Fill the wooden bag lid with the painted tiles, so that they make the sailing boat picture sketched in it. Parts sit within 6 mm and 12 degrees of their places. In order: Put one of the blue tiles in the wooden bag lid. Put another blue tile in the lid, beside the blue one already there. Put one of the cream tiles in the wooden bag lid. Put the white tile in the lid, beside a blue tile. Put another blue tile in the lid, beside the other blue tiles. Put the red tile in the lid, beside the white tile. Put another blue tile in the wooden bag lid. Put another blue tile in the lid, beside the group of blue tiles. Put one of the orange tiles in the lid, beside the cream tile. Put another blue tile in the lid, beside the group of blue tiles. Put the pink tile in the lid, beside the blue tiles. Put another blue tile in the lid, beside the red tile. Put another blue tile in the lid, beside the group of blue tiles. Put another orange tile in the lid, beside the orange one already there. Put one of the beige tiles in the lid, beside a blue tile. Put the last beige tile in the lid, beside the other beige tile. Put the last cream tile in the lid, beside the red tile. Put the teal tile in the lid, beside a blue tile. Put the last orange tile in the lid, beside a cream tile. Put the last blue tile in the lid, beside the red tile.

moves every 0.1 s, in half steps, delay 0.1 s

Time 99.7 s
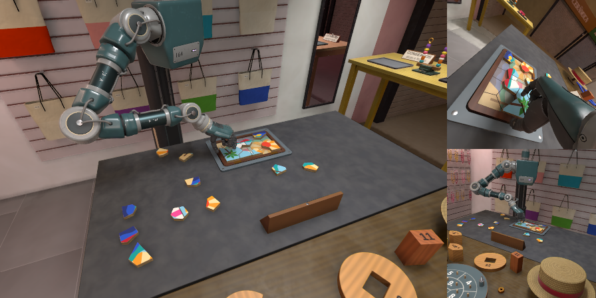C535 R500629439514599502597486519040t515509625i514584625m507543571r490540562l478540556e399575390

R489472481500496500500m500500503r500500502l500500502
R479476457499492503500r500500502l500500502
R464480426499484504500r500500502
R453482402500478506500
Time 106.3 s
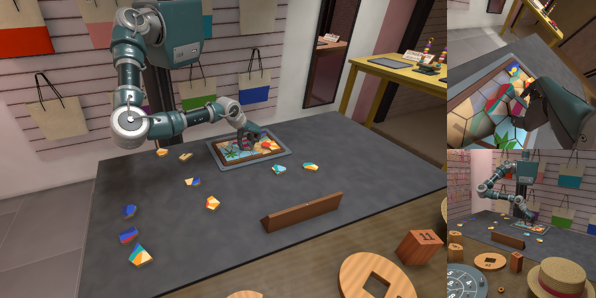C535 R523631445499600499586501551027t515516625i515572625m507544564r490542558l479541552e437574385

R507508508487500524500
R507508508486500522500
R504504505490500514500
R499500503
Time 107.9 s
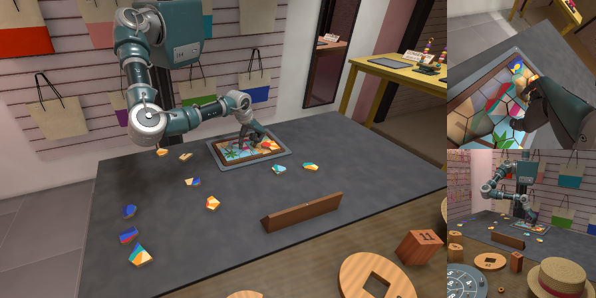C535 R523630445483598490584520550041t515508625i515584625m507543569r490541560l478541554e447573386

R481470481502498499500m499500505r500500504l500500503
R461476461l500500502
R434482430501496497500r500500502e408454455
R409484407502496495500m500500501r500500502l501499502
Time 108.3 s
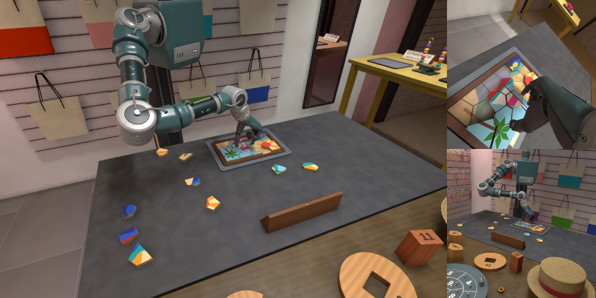C535 R518625440484598490584519552041t515508625i515585625m506543574r490541563l478540557e442570382

R395486392504494494500
R392488389504494494500
R393492387502494495500r500499501l500500501
R393496387502494495500
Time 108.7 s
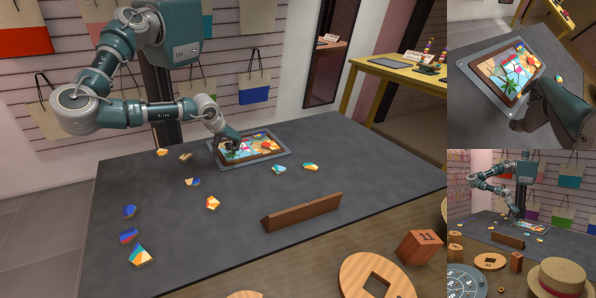C535 R494623414489599492582513556041t515508625i515585625m506543574r490541565l479539559e406551375

R391498387502494495500
R393500387502494495500
R394504388503494497500
R394508388503494497500
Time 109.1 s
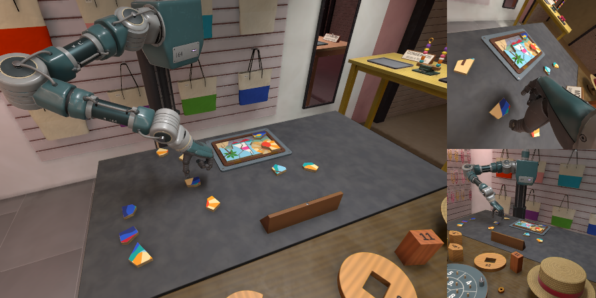C535 R472623390493600495580509560041t515508625i515585625m506543574r490540566l478539560e385536379

R394512388504494494500
R393514387504494494500
R393518387502492495500
R396520390502492495500
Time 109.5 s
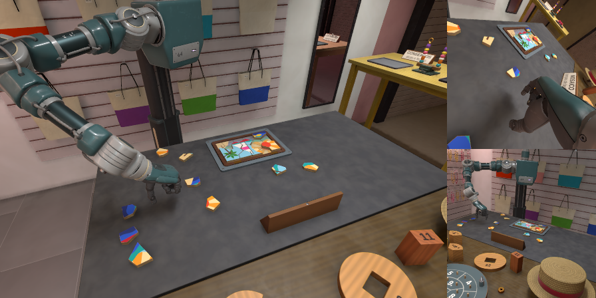C535 R450627366497600498578504563041t515508625i515585625m506543574r490540566l478539560e378529383

R407520401502494495500
R421520417503496497500
R446514447501496497500
R472508474
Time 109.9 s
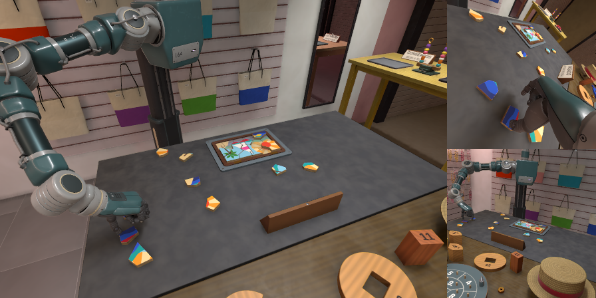C535 R433631348501600501576499565041t515508625i515585625m506543574r490540566l478539560e380533382

R489504493
hold
hold
hold
hold
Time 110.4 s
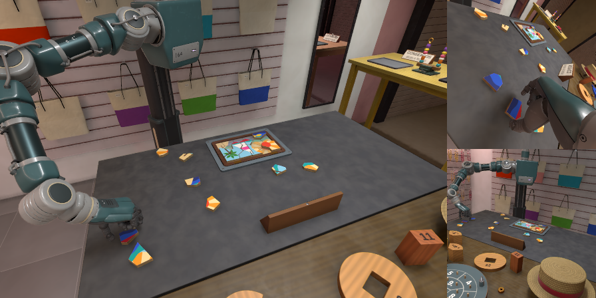C535 R432632347500600500575500566041t515508625i515585625m506543574r490540566l478539560e380533382

R501504502501498502500t500502500i500495500
R501510502
R501516502501498502500i500495500
R499520504t500502500i500495500
R499520504t500502500i500495500
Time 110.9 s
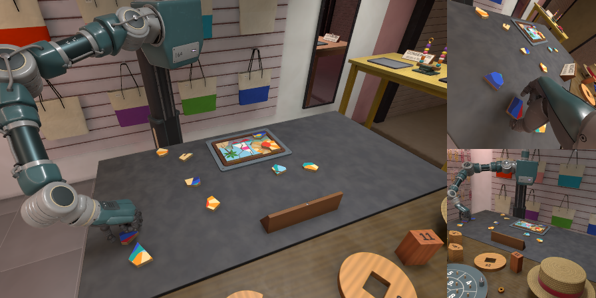C535 R432634346499600501574500567037t515509625i515580625m506543574r490540566l478539560e382536381

R499512504t500502500i500495500
R501504502t500503500i500495500
Rt500503500i500495500
Rt500504500i500495500
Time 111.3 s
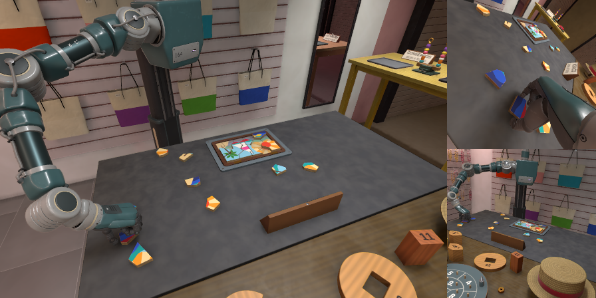C535 R432637347499600501574500567032t515512625i515575625m506543574r490540566l478539560e383537381

Rt500504500i500494500
R499490503t500500499i500497500
R499482504t500504499i500495499m500500499l500500499
R499466504t500508499i501493498m500500497r500500497l501500497
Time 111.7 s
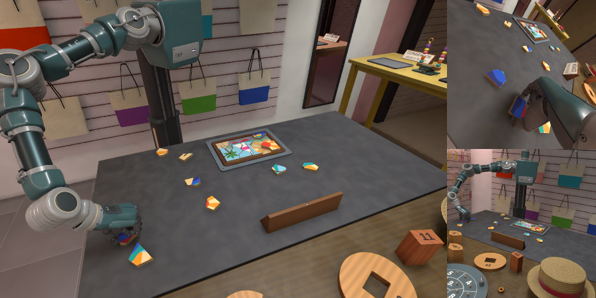C535 R432636346499600501574500567029t515513625i515572626m506543574r490540566l478539560e382536381

R503456509
R517460524t501509500i501492499m500500497r500500497
R531472546500502500500t501509499m500500497r500500497l501500497
R554480577500506500500m500500497
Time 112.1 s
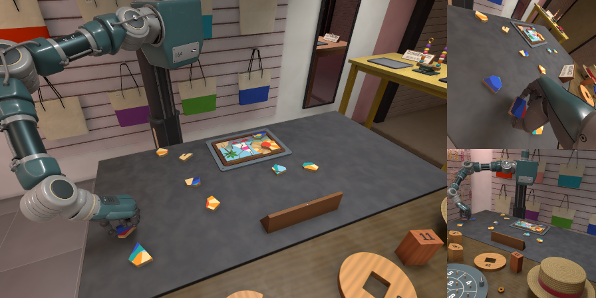C535 R433629348499600500574500567028t515514624i515571625m506543571r490540563l479539557e379532382

R572482604500508500500m500500497r500500497
R582482620500508500500m500500497r500500497l500501498
R585484625500508500500
R587488624501510497500m500501498r500501498
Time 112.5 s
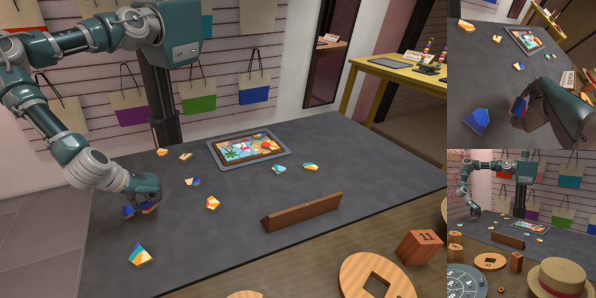C535 R449625370499600500578501563027t515515624i515571626m506543567r490540559l479540554e376526384

R588490626501510497500
R585492623502508499500m500501498l500501499
R584494621500508500500e535538479
R583498619500510500500r499501499e547550477
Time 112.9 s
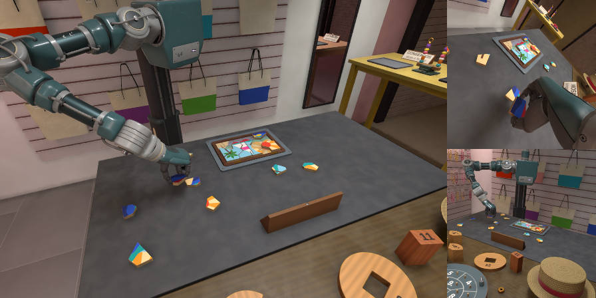C535 R466623396499600500582500558028t515515624i515571626m506544565r490541558l479540553e380533382

R585500619499510498500e562562477
R582506622502510499500
R585506623500508500500
R585510625500508500500
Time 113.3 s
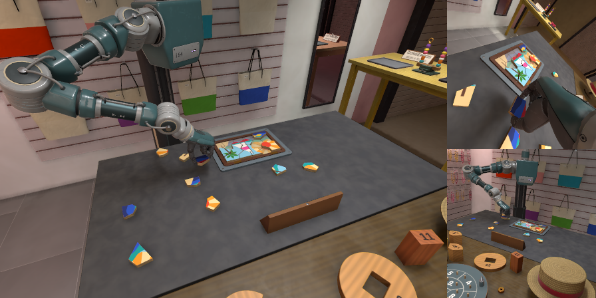C535 R484623420500600501585500553028t515515624i515571626m506545564r490541558l478541552e396549377

R588514626500510500500
R587516624499510498500
R585518623497510499500
R577518613497508499500
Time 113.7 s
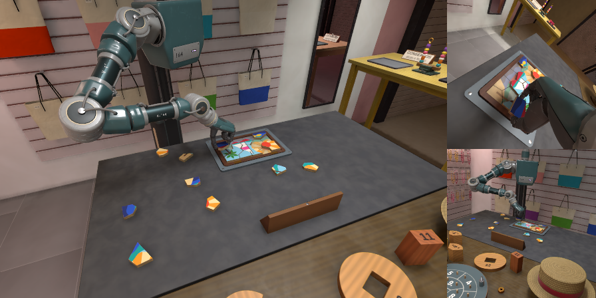C535 R502626445500600500588500547028t515515624i515571626m506545564r490541558l478541552e419574384

R566516598500508500500
R544512565
R521506535
R506502513499500498500
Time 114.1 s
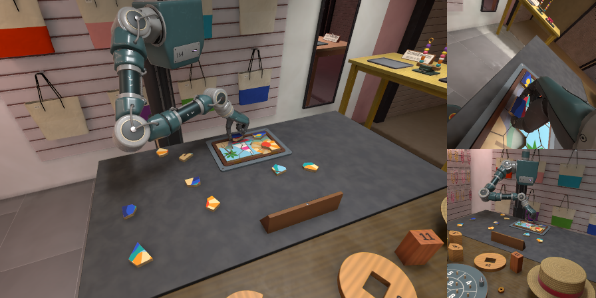C535 R514629463499600500590501543028t515515624i515571626m506545564r490541558l478541552e433585394

hold
hold
hold
hold
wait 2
